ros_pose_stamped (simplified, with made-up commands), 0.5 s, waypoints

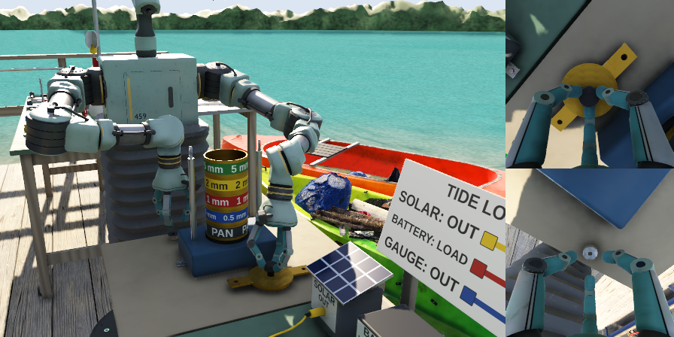R 353 -13 61, 0 0 -100, 6 -100 0, 44, tips 0 -30 147, 26 15 146, -26 15 146. L 641 147 43, 21 -22 -95, -30 -94 15, 24, tips 0 19 145, 18 -11 145, -17 -10 144. Base. Camera 1502 -247 579, -88 36 -31, 38 93 0
right_pose: {position: {x: 0.3528, y: -0.0132, z: 0.0612}, orientation: {x: 1.000, y: 0.028, z: -0.001, w: 0.001}}
right_gripper: {position: 0.0439}
right_thumb: {thumb_x: 0.0000, thumb_y: -0.0303, thumb_z: 0.1466}
right_index: {index_x: 0.0257, index_y: 0.0150, index_z: 0.1464}
right_middle: {middle_x: -0.0257, middle_y: 0.0151, middle_z: 0.1465}
left_pose: {position: {x: 0.6413, y: 0.1473, z: 0.0426}, orientation: {x: 0.978, y: -0.142, z: 0.120, w: 0.093}}
left_gripper: {position: 0.0237}
left_thumb: {thumb_x: 0.0000, thumb_y: 0.0189, thumb_z: 0.1448}
left_index: {index_x: 0.0181, index_y: -0.0106, index_z: 0.1449}
left_middle: {middle_x: -0.0168, middle_y: -0.0102, middle_z: 0.1444}
base: {forward: 0.0000, left: 0.0000, turn_left: 0.000}

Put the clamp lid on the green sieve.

right_pose: {position: {x: 0.3525, y: -0.0132, z: 0.0618}, orientation: {x: 1.000, y: 0.028, z: 0.001, w: -0.001}}
right_gripper: {position: 0.0432}
right_thumb: {thumb_x: 0.0000, thumb_y: -0.0304, thumb_z: 0.1461}
right_index: {index_x: 0.0256, index_y: 0.0150, index_z: 0.1467}
right_middle: {middle_x: -0.0258, middle_y: 0.0152, middle_z: 0.1468}
left_pose: {position: {x: 0.6399, y: 0.1475, z: 0.1643}, orientation: {x: 0.977, y: -0.140, z: 0.127, w: 0.101}}
left_gripper: {position: 0.0198}
left_thumb: {thumb_x: 0.0000, thumb_y: -0.0107, thumb_z: 0.1254}
left_index: {index_x: -0.0181, index_y: 0.0105, index_z: 0.1147}
left_middle: {middle_x: 0.0178, middle_y: 0.0102, middle_z: 0.1161}
base: {forward: -0.0001, left: -0.0002, turn_left: 0.000}
